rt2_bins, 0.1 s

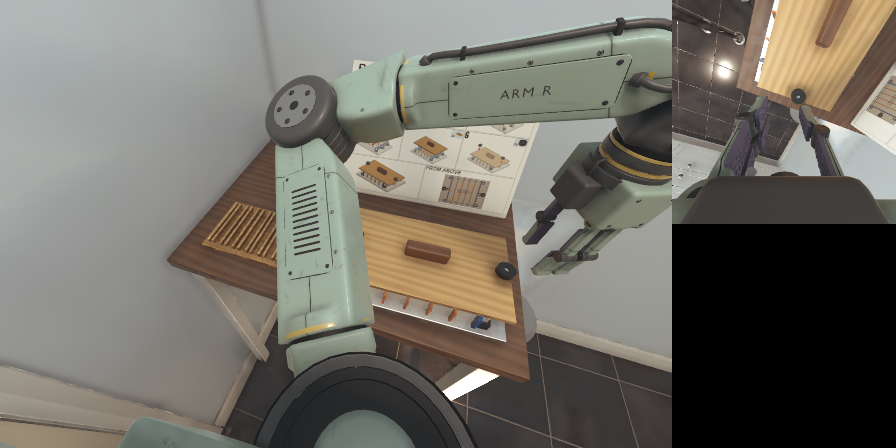R 519 -214 1025, 1 0 -100, 96 29 1, 39. Base. Head 14 50. Camera 231 18 1344, 63 15 -76, 24 -97 0

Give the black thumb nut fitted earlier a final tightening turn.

0 128 128 128 128 128 128 171 128 128 128 128 128
